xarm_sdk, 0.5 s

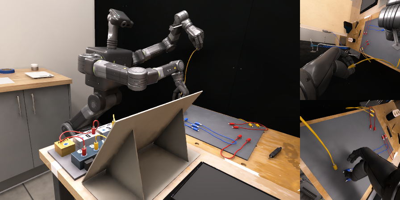R 478 90 937, -33 -7 -94, 93 18 -33, 34, tips 15 23 124, 23 71 125, 6 72 125, -10 40 66, -22 39 59. L 512 256 1271, 35 40 -85, -75 66 0, 9, tips 15 -33 124, 23 -57 125, 7 -57 125, -10 -43 56, -22 -42 51. Base. Camera 812 -956 1292, -43 85 -32, 88 47 8
right.set_servo_cartesian([477.5, 90.0, 936.8, -160.5, 0.6, 101.2])
right.set_gripper_position(301)
right.move_thumb(15.0, 22.6, 124.0)
right.move_index(23.3, 71.5, 125.4)
right.move_middle(6.1, 71.7, 125.0)
right.move_ring(-9.8, 40.1, 66.2)
right.move_little(-21.6, 38.9, 59.4)
left.set_servo_cartesian([511.5, 255.6, 1271.5, -179.8, 32.1, -131.6])
left.set_gripper_position(78)
left.move_thumb(15.2, -33.4, 124.5)
left.move_index(23.1, -57.1, 125.1)
left.move_middle(6.8, -57.3, 125.1)
left.move_ring(-10.3, -43.3, 55.9)
left.move_little(-22.0, -41.9, 50.8)
base.move(0.0, 0.0, 0.0)

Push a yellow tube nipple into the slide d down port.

right.set_servo_cartesian([459.6, 102.3, 915.1, -158.4, 0.0, 99.0])
right.set_gripper_position(302)
right.move_thumb(15.1, 22.4, 124.0)
right.move_ring(-9.8, 40.1, 66.6)
right.move_little(-21.4, 38.9, 59.3)
left.set_servo_cartesian([511.7, 255.6, 1271.5, -179.9, 32.1, -131.6])
left.set_gripper_position(0)
left.move_thumb(17.0, -46.4, 120.5)
left.move_index(21.9, -50.1, 122.5)
left.move_middle(5.8, -51.3, 122.2)
left.move_ring(-10.6, -42.8, 55.6)
left.move_little(-21.6, -41.9, 50.7)
